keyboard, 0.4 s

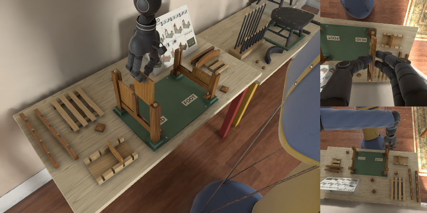R -49 542 604, -8 100 -3, -72 -8 -69, 2, tips 0 -13 176, 15 11 177, -15 11 178. Base. Camera 1694, 2 77 64, 100 -2 0

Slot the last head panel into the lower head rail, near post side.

> f10 x2
